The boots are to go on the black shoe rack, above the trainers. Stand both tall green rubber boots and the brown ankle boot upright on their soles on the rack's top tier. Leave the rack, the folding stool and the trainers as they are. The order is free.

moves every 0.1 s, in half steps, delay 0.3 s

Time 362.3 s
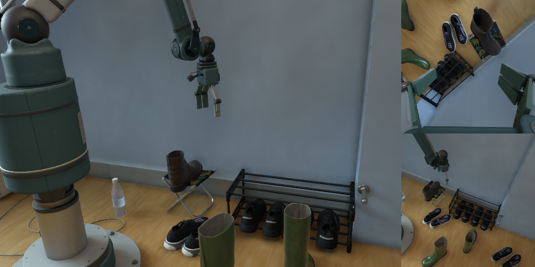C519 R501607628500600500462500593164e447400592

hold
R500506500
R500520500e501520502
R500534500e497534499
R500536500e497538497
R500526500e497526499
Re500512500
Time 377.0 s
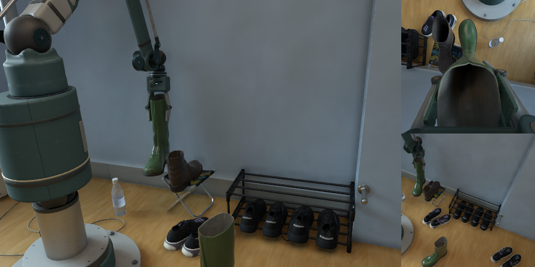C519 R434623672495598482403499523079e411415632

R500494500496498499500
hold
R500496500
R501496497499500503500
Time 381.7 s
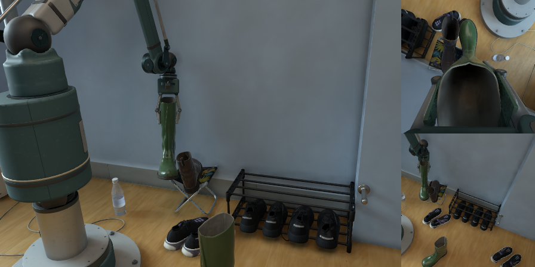C519 R447624663493597477400492496079e420418629

hold
hold
hold
hold
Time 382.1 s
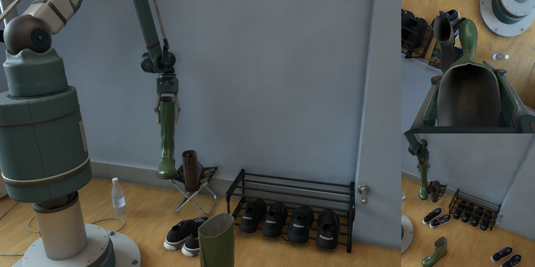C519 R446623664493597478400492496079e419417629

hold
hold
hold
hold
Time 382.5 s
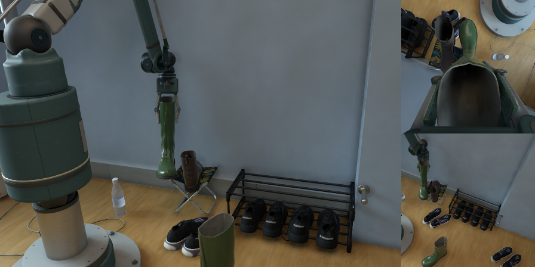C519 R446623664493597478400492496079e419417629

hold
hold
hold
hold
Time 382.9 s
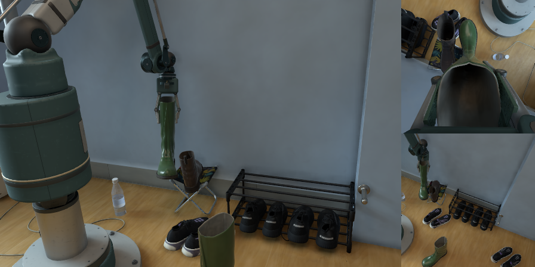C519 R446623664493597478400492496079e419417629

R499492498
R498474494
R496452489
R493428481498502501500
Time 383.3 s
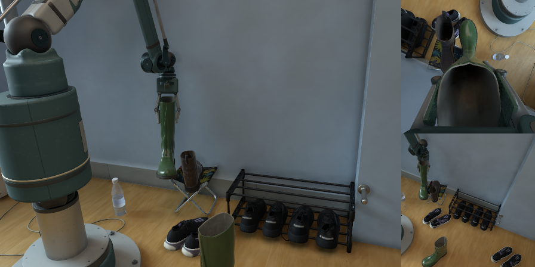C519 R446623664493597478400492496079e419417629

R493412473
R500400464497508499500
R510398456497516499500
R524404447497526499500
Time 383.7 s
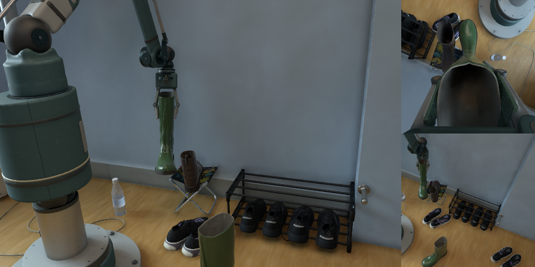C519 R445614661493597478400492496079e416409623

R536414441497534499500
R550426438497540497500
R558434435494546496500
R560440434494548494500
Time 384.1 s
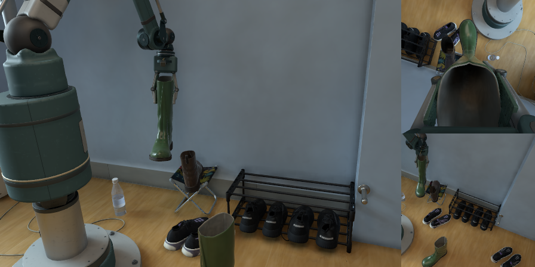C519 R448592652490598480401492509079e411392604

R562444436496548495500
R567452436496548495500
R573458436494550496500
R579470440492548496500
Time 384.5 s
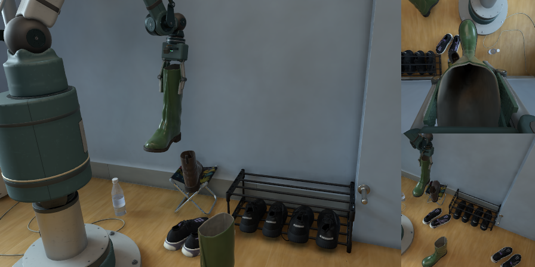C519 R460577638484598485410492544079e411382586

R583480441492548496500
R587492446494548496500
R590502449494550496500
R594516454493550498500
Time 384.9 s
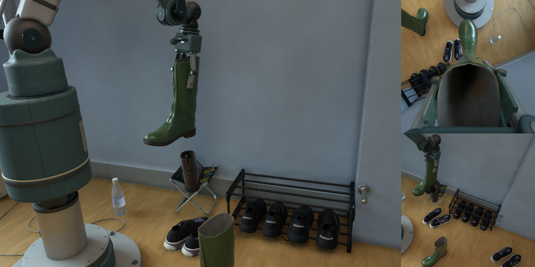C519 R478568622481598493438493578079e415378570

R598526459491548499500
R598536465491548499500
R594538467493548498500
R593540469495548498500
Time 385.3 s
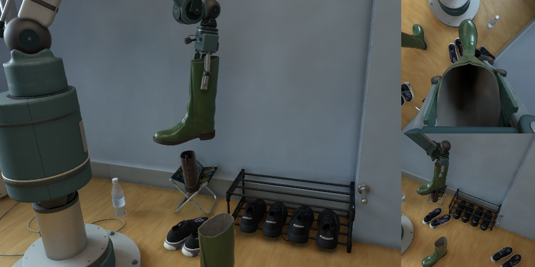C519 R496569612481598499469495595079e423380566

R589538471495550498500
R587538471493550498500
R585536470494548500500
R584534473496548499500
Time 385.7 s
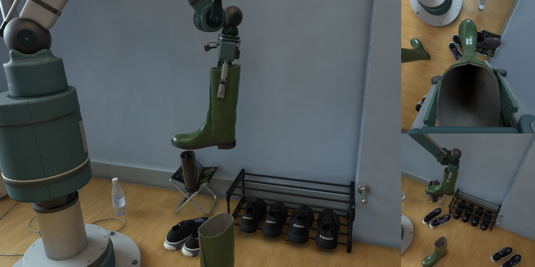C519 R517578605482598503508498600079e439389564

R584534473496550499500
R582536473496550499500
R580536474496548499500
R580534474496548499500
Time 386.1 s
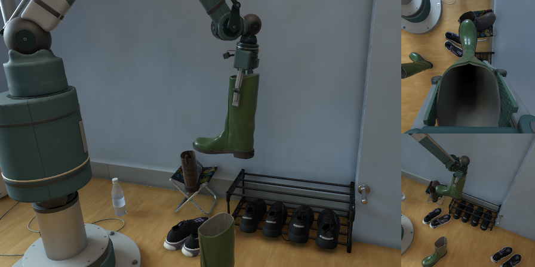C519 R536587598485599507546501589079e452398561

R582534473496550499500
R584536473497550499500
R584536473497548499500
R585538470497548499500
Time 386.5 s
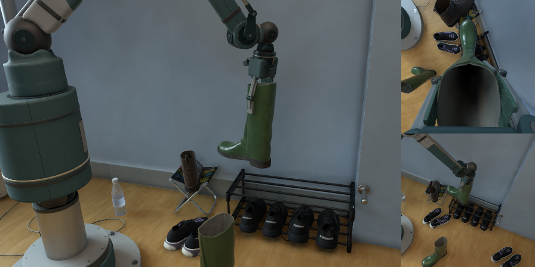C519 R554595592489599509577503563079e463408558

R587538471497550499500
R593540469497550499500
R595540469497548499500
R595542469499546496500
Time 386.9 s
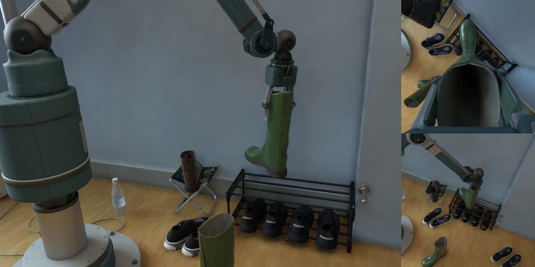C519 R575605584495599510597503523079e475422554

R595542469499546496500
R591544470499542496500
R580544474499534498500
R560544483501524496500
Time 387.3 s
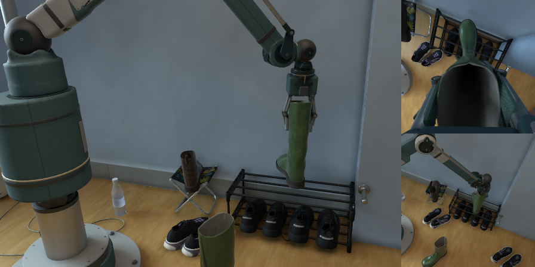C519 R593613578498600509599503490079e483433552

R536546489501514496500
R518542496501506497500
R505534502
R501518504
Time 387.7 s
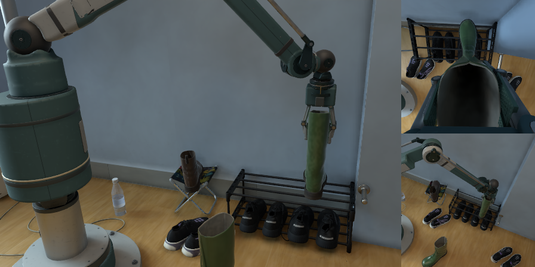C519 R611624572501600507593502463079e492449549

hold
hold
hold
hold
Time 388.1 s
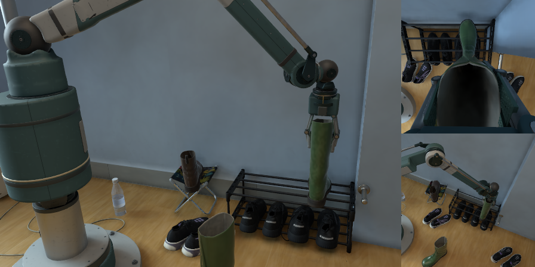C519 R613632571502600507592501460079e495456549

R498500501504500499500
R498504501
R499506498
R500506500
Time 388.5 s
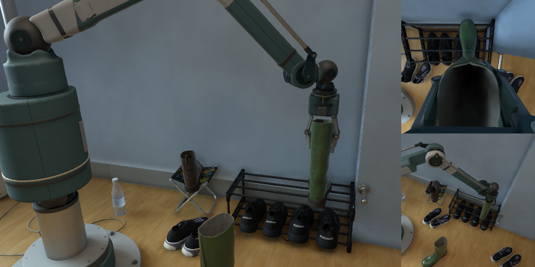C519 R613632571502600507592501460079e495456549

R501506502
R500508500
R500508500
R501508502
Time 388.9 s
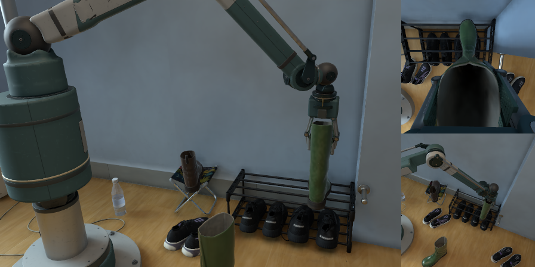C519 R613634571502600508592501460079e495458549

R500496500500500500500
hold
hold
hold
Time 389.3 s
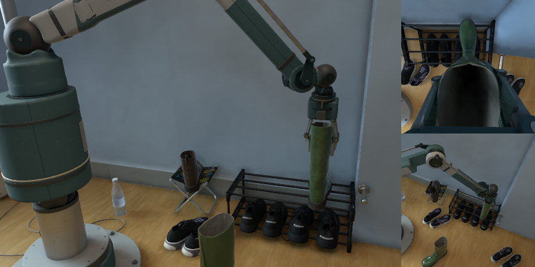C519 R613635571504599510592501460079e495458548

hold
hold
R501500502498500501500
R501504502
hold
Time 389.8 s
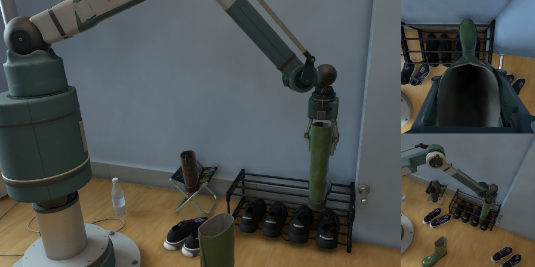C519 R613635571503600509592501460079e495458548

hold
hold
hold
R500496500500500500500
